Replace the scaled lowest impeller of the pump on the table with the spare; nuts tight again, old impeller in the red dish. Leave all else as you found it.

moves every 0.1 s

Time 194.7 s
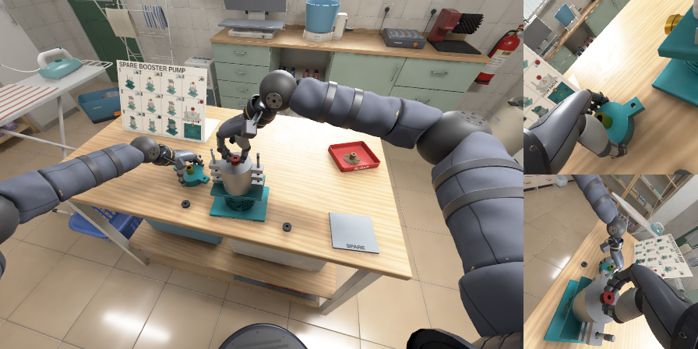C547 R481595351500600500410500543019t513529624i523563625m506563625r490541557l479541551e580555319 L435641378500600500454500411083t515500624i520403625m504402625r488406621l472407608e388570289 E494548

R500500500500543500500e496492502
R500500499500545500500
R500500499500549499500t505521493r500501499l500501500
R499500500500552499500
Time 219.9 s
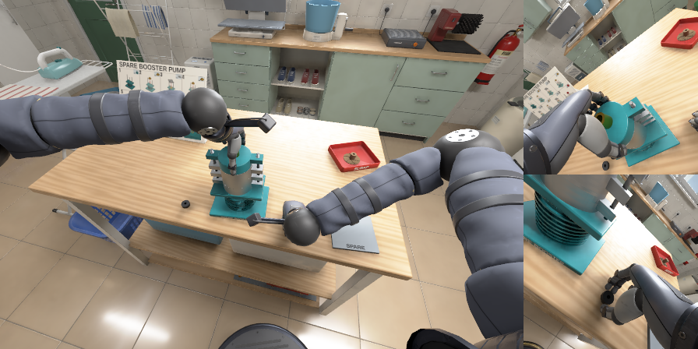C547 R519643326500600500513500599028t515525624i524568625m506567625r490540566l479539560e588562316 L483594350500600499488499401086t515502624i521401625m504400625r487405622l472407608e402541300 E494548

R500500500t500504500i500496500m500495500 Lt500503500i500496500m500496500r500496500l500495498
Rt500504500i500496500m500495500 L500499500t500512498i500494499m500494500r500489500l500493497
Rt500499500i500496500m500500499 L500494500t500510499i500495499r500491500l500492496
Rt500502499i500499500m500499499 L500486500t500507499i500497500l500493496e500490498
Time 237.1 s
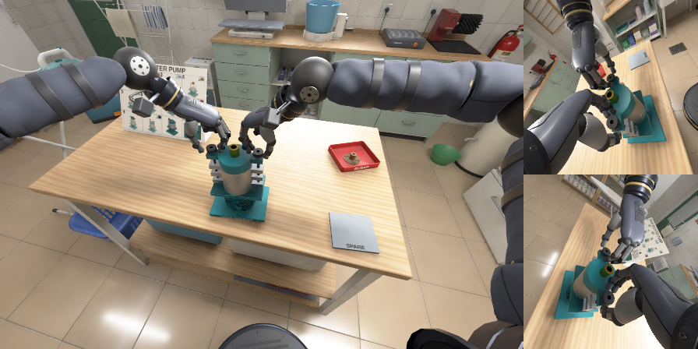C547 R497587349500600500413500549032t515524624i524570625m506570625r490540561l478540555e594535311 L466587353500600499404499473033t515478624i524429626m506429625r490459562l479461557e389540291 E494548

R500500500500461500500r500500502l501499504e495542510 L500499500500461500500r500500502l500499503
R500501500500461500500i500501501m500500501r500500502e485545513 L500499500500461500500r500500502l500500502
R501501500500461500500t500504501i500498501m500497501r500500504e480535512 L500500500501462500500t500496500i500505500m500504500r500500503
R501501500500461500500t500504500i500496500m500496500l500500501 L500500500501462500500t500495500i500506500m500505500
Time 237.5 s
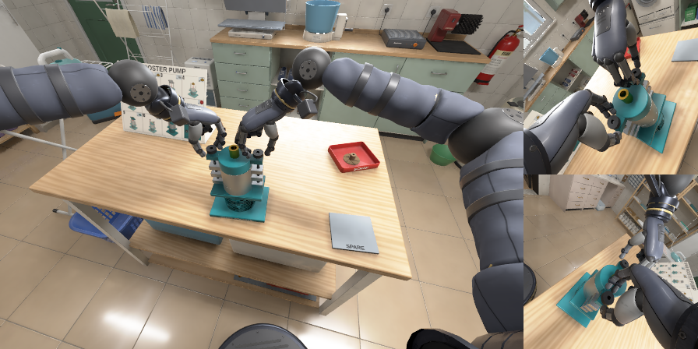C547 R497587349500600500400500492032t515523624i524570626m506570625r490540564l479539559e589552316 L466588353500600500435500424032t515477624i524430626m506430625r490460564l479461560e388528285 E494548

R500500500500462500500t500505500i500494500m500495500r500500502 L500500499500462500500t500495500i500506500m500505500e511483502
R499499500500461500500t500506500i500494500m500495500 L500499499500460500500t500496500i500501500m500505500e511498510
R499500500500454499500i500495500m500495500 L500500500500453500500t500496500i500501499m500505500
R499501500500453499500t500499500i500494500m501500500 L500500501500452500500t500496500m500501500
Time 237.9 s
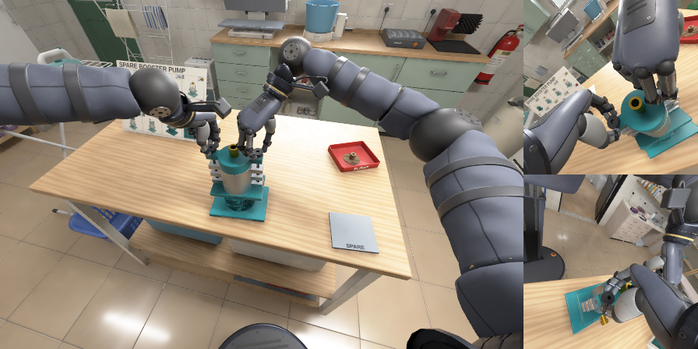C547 R497587349499600500424499435022t515528625i524564626m506565626r490540566l478539560e574555321 L466587353500600500491500400023t514472624i524434626m507435626r490460566l479461560e394523289 E494548

R499500500500470500500t500506498i499497499m500497499 L500499500500470500500t501496499i499505499m500503499
R500500500501495500500t500516495i499494498m500494498r500500497l501501498 L501499500500495500500t503486496i499509498m499506497r500500498l500500498
R501500500501523499500t501525492i498491497m499490496e523500496 L501500500500523500500t504478492i498512497m499510495r500500497l501500497
R500500500500542499500t500517495i499493498m500493497r500500497l501500497 L501500499500542500500t504483495i499509498m500507497
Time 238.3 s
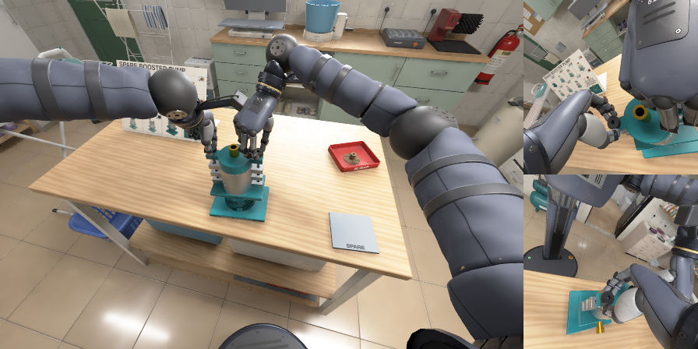C547 R497587349500600500431500427019t515529624i524563625m506564625r490540564l479540558e571555322 L466587353500600500502500400020t514471624i524436625m506437625r490460564l479461558e396523290 E494548

R500499499500546500500t502517495r500500497l501500497 L500499499500546500500i499508498r500500497l501499497
R500499499500543501500t502516495e538496488 L501499500500542499500t502484495i499510497m500506498r500500497
R500500500500540501500r500500497l500500498 L502500499500540499500t501481494i498512496m500508497l500500498
R500499500500539500500r500500497l500500498e527486488 L501499499500540499500t502479493i498513496m499509497r500500497l500500498e494512499
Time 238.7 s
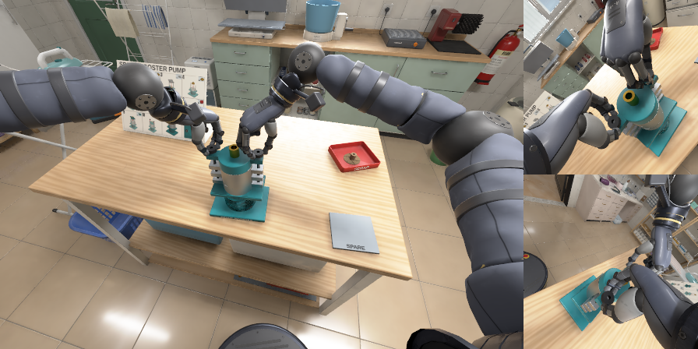C547 R497587349500600500401500484020t515529624i524562626m507564625r490540561l479540555e587554317 L466588353500600500442500419019t515470624i524436625m506437625r490460561l479460555e387531286 E494548

R500499499500540500500 L501499499500540500500m500509496l500500498e498526506
R500500499500540500500r500501497l500501498 L501500498500540500500r500499497l500499498
R500500499500541500500t502517495m499492497l500501498e511481493 L500500498500541499500l500499498
R500499499500543500500t502520494i498491497m499491497e503476496 L501500498500543500500
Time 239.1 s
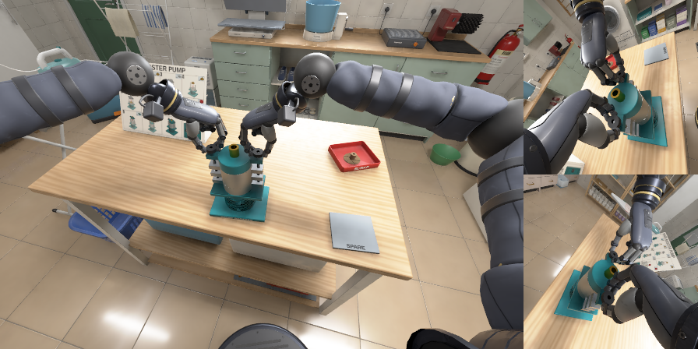C547 R497587349500600500410500543019t515529624i524562626m507564625r490541558l479540553e594546313 L466587353500600500406500466019t515470624i524436626m506438625r490459558l479459553e388542290 E494548

R500499499500544500500t502523492i498490496m499490496r500501499l500501499e494476500 L500499497500544500500t502479493r499499498l500499498
R500500499500544500500l500501499 L500499497500545500500
R500500499500546500500e477483508 L500500497500547501500
R500499499500551500500r499501499 L499500497500551501500
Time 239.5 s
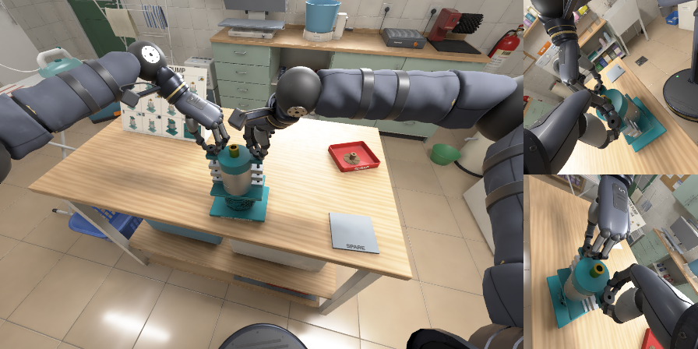C547 R497587348500600500455500590019t514530624i524563625m506564625r490542557l478541551e588537314 L466587353501600501405501532019t514470624i524436626m506437625r490458556l478458551e401547299 E494548

R500499500500554500500 L499500497499554501500e553498524
R500499500500556500500e451488512 L499500498499555502500
R500499499500547500500 L498499498500547502500
R500499499500526499500 L498499498500526502500
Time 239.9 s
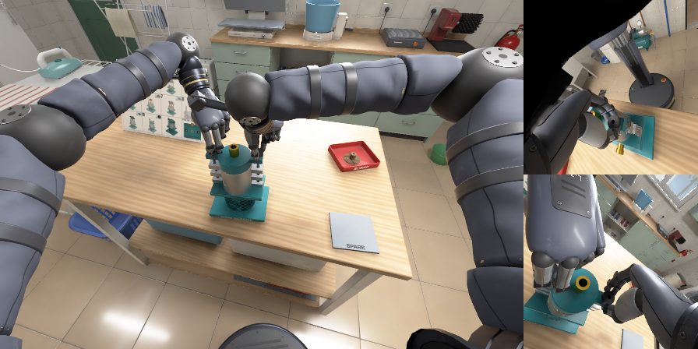C547 R497587349499600500524500597019t514530624i524563625m506564625r490542556l478542551e570532319 L466587353502600500448501585019t514470624i524436625m506438625r490458556l478458551e423546308 E494548

Rt503520493i498490497r500501499 L497499498500508502500
L497499498
Rt503521493
Rt501513496i499493498m500494498 Lt502487496i499507498m500505498r500499500
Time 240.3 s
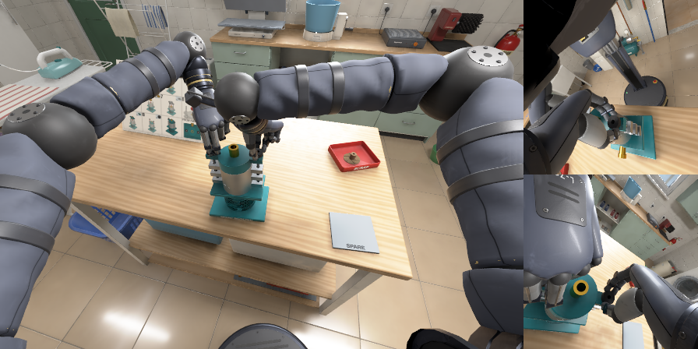C547 R497587349500600500538500593019t515529624i524563625m506564625r490543556l478542551e568532319 L466587353502600500461501592019t514470624i524436625m506438625r490458556l478458551e425546309 E494548

Rt500502500i500499500m500499500 Lt500498500i500501500m500501500r500499500
R500499499500490500500t499499500i500501500m500501500 L497499498500491502500t500501500i500499500m500499500r500501500
R500499499500469500500t499498500i500502500m500503500 L497500498500470502500t500502500i500497500m500497500r500501500e469500492
R500500499499453500500t499497500i500504500m500504500 L497500499500452501500t501502500i500496500m500496500
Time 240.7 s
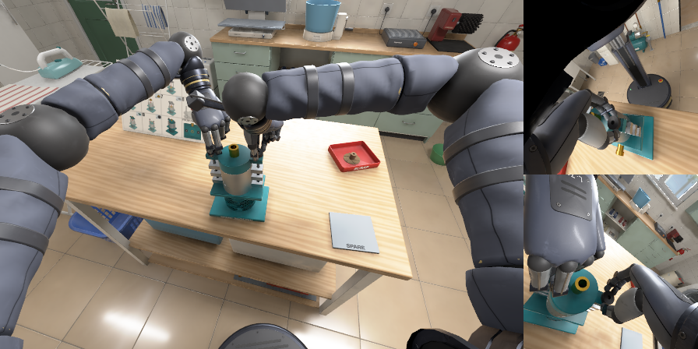C547 R497587349500600500518500598023t516527624i524565625m506565625r490543556l478542551e573533319 L466588353500600500444500583023t513473624i524435626m506435625r490459556l478458551e419546308 E494548

R500500499500446501500t499496500i500505500m500505500r500499502l500499501e548510487 L498499499500445500500t501504500i500494500m500494500r500500501l500501501e444499477
R500500499500446501500t500496500i500505500r500497503 L499499499499445500500t501504500m500495500r500500504l501503503
R500500499500449501500t500498500r500498506l501498505e534509487 L499500499499449500500r500499505l501502505
R500500500500453501500m501501500r500499504l501499504 L499500500500453500500t501501500m500499500r500501506
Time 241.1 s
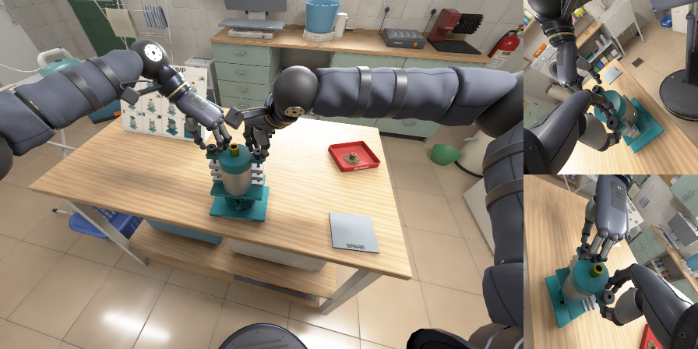C547 R497587349501600499444501583032t515523624i524570625m506570625r490540559l478540553e590537314 L466587353500600499402500519033t514477624i524429626m506429625r490459559l479461554e398545298 E494548

R500499500500455501500r500500503l501498504 L499500500500455500500r500501503e470486476
R500499500500457501500r500500502l500500504 L499500500500456500500r500500502l500500502e477476477
R499499500500458501500r500500502 L500499499500458500500r500500502
R499500500500459501500r500500502e491532508 L500499499501460500500l500500502e491472484
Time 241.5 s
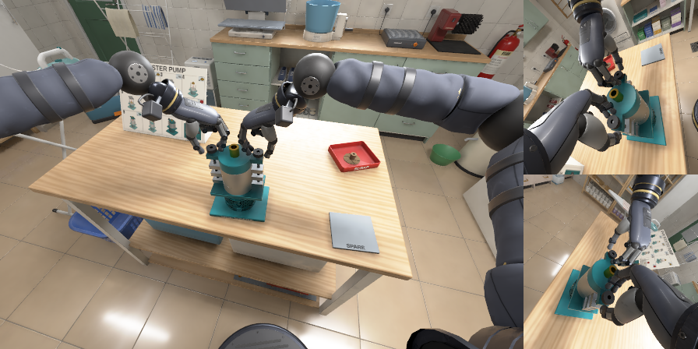C547 R497587349501600500405501532032t515523624i524570625m507570625r490541563l478539558e593543313 L466587353500600499411499455033t515477624i524429626m506429625r490459563l478461557e388537289 E494548

R500500500500461501500r500500502l501500501e484540511 L500500500501461500500r500500502
R501501501500462501500t500505500i500495500m500495500r500500503l501500501 L500500500500461500500t500495500i500506500m500505500r500500502l500500502e506468493
R500500501500461500500e473515511 L501500500500462500500e506479498
R500499500500461500500t500505500i500495500m500495500 L500499500500462500500t500495500i500506500m500505500
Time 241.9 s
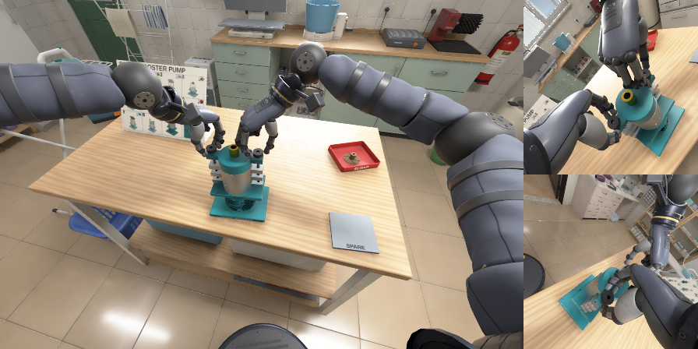C547 R497587349500600500404500474026t515526624i524567625m507567625r490540566l479539559e584555318 L466587353500600500450500413026t515474624i524433626m506433625r490459566l478461559e389526285 E494548

R499501499500459500500t500505500i500495500m500495500 L500501499500458500500t500496500i500506500m500505500e514497511
R499501500501452500500t500499500i500495500m499500500 L500500500500451500500t500496500i500501500m500505500
R499500500500457500500i500495500m500501500 L500500500500457500500t500498500m500501499
R499500500500477499500t499502500i500499500m500499500 L499499500500477500500t501493498i499505498m500504498r500500499
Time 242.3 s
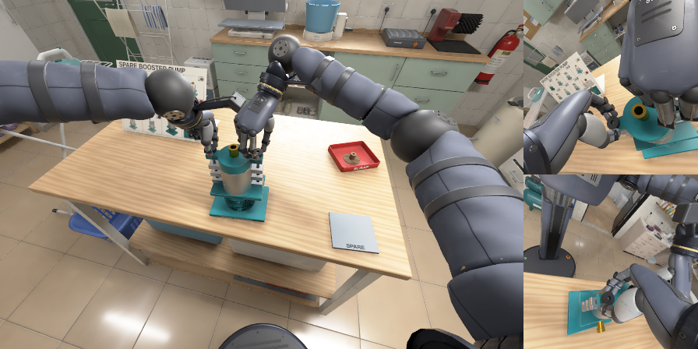C547 R497587348499600499439499421023t516526625i524563626m506565625r490541566l479539560e568556322 L466587353500600500512500401022t514472625i524435626m507435626r490459566l478461559e397523291 E494548

R499500500501504499500t500512498i499497499m500495499r500500499l500500499e503497500 L499500500500503500500t502484495i498510497m499508496r500500497l501500497
R500500500501530499500t501521494i498493497m500491497r500500497l500500497 L500500499500530500500t503483495
R500500500500545499500i498492497 L500500499500545500500t502481494i498510497m499507497r500500497e472514484
R499500500500545500500i499491498m500491497r500500497 L500499500500545500500t502480494i498511497m500508497r500500497l501499498
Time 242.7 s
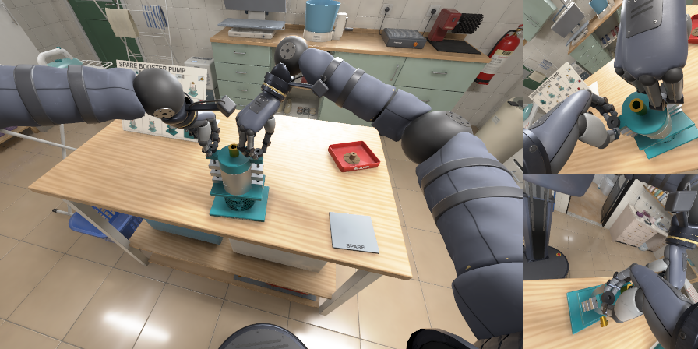C547 R497587349501600500416500445019t515529625i524562625m507564625r490540564l479539557e576556320 L466587353500600500480500402019t515470624i524436625m506436625r490459563l479461557e392526288 E494548

R499499500500541501500i499491498m499491497r500500497l501501498e536495488 L500499500500542500500t502479492i498513496m500509496l501499498
R500499500500540501500t502518495l501501498 L500499500500541499500t502479493r500500497l501499498
R500500500500540500500r500500497l501501498 L500500500500540499500r500500497l500500498
R500499500500540500500r500500497l500500498 L500500500501539499500m500509497l500500498
